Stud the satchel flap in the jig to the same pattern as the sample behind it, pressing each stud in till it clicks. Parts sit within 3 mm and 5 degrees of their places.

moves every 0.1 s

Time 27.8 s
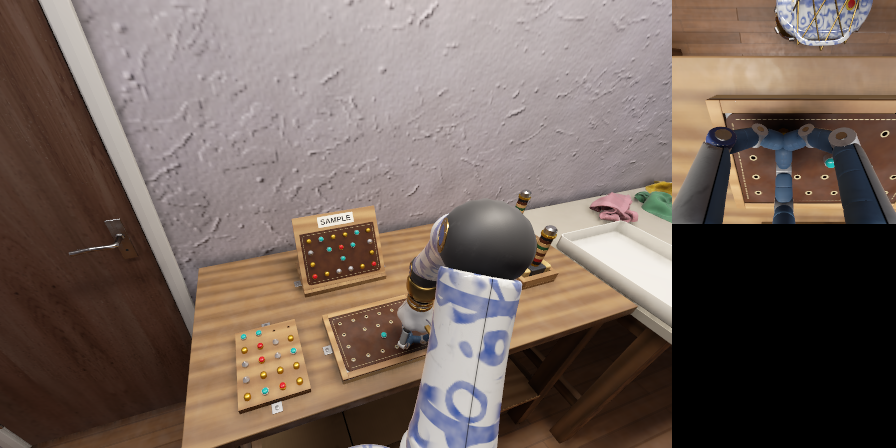C535 R548675370500600500402500521000t500492630i505503630m493504630e541551317

Ri487492492
R500509500m513493492
R500498500t500504498i493496495m508496495
R498487500t500494501i504502500m497502500
R488484500t500488501i512507501m489507501
R474488501t500488502i512507502m489507502
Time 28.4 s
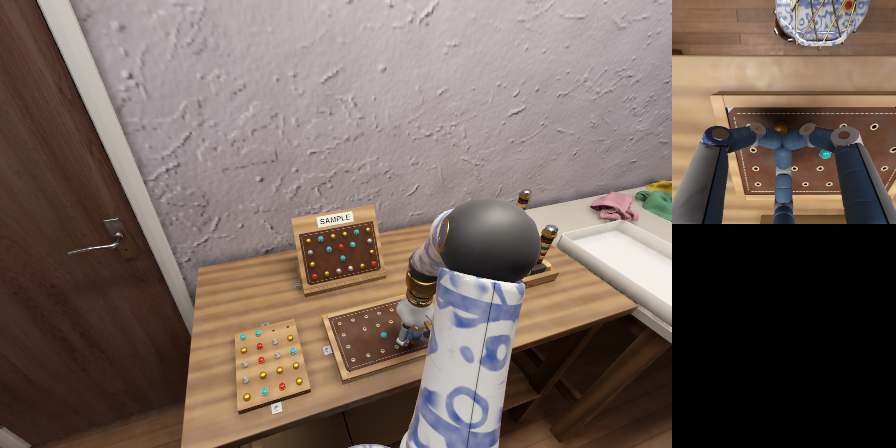C535 R546670370500600500402500521006t500487631i509505630m491505631e539549314

R461494503
R454497503
R451498503
R450499503
R450499503
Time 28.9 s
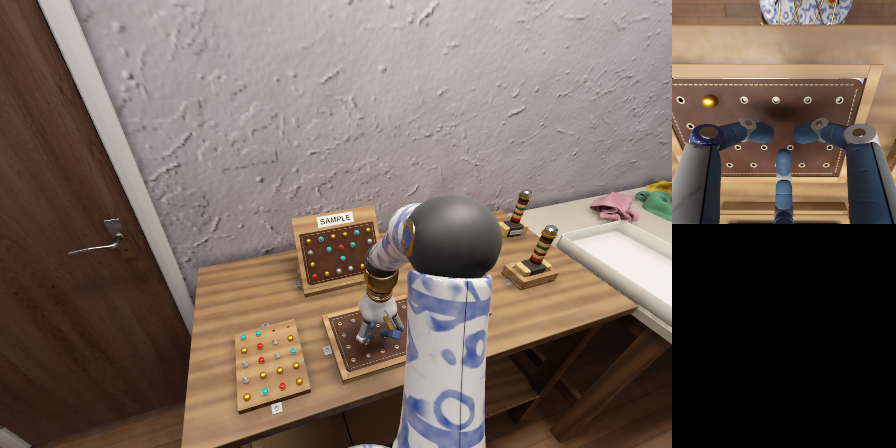C535 R524668371500600500402500521025t500479633i518510632m483510633e529548314

R450499503
R450500504
R450500504
R451500503501500500500
R451500503e474507505
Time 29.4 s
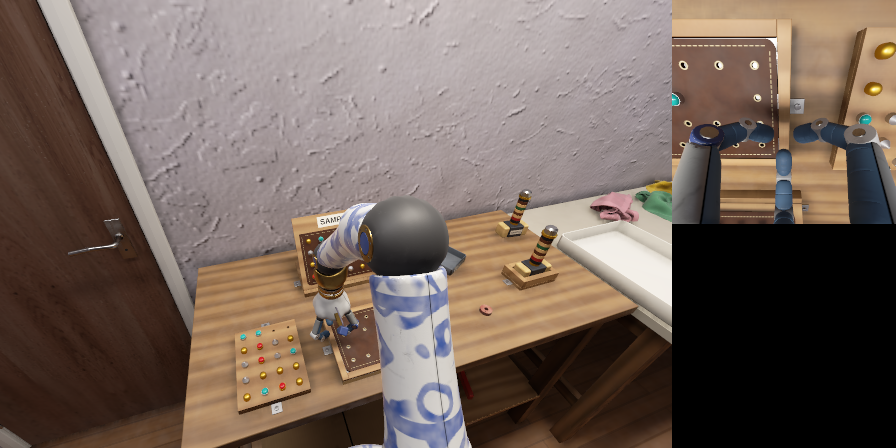C535 R493668372500600500402500521025t500479633i518510632m483510633e517551317

R450500504
R450501503
R451501503
R450501503
R450501503
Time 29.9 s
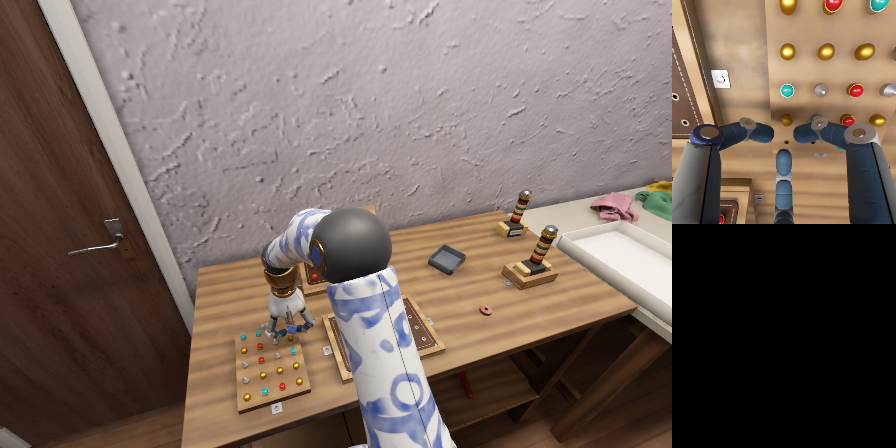C535 R465669374500600500402500521025t500479633i518510632m483510633e503557321

R452502503
R459503503
R468503502
R483501501
hold
